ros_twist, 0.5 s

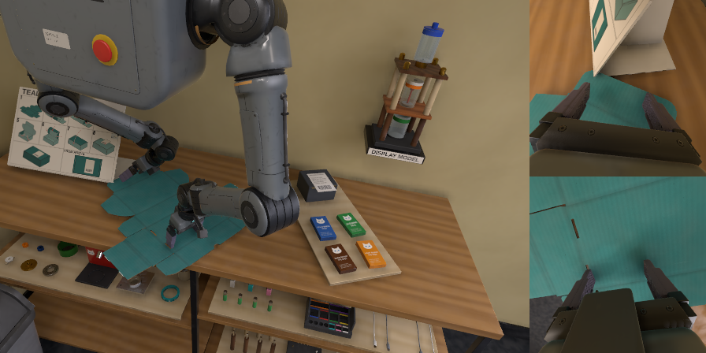R 160 -27 20, 11 23 -97, 92 -40 1, 90. L 341 295 49, -6 71 -70, 99 -7 -15, 94. Base. Camera -538 -465 836, 79 22 -57, 34 -94 10

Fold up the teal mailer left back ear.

right_twist: {linear: {x: 0.000, y: 0.000, z: 0.000}, angular: {x: 0.00, y: 0.00, z: 0.00}}
right_gripper: {position: 0.090}
left_twist: {linear: {x: 0.000, y: 0.000, z: 0.000}, angular: {x: 0.00, y: 0.00, z: 0.00}}
left_gripper: {position: 0.094}
cmd_vel: {linear: {x: 0.000, y: 0.000}, angular: {z: 0.000}}
